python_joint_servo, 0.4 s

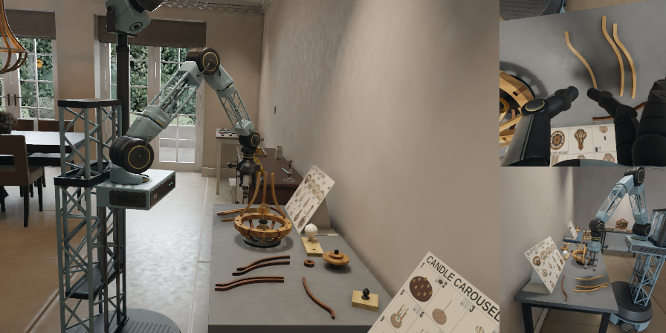R joints -47 35 1 109 -1 36 -42, 477 466 147, -1 0 -100, -2 100 0, 15, tips 0 -20 176, 30 122 159, 0 18 178, -30 125 157. Torso joints 492. Base. Camera 655 -1475 674, -8 98 -20, 99 10 5
arm.servo_j([-0.824, 0.619, 0.020, 1.902, -0.013, 0.629, -0.736])
arm.gripper.move(0.015)
arm.move_thumb(0.000, -0.020, 0.176)
arm.move_index(0.030, 0.122, 0.159)
arm.move_middle(0.000, 0.018, 0.178)
arm.move_ring(-0.030, 0.125, 0.157)
torso.move(0.492)
base.move(0.000, 0.000, 0.000)

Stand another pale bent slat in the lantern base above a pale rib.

arm.servo_j([-0.790, 0.733, 0.107, 1.894, -0.147, 0.514, -1.079])
arm.move_index(0.030, 0.125, 0.157)
torso.move(0.493)
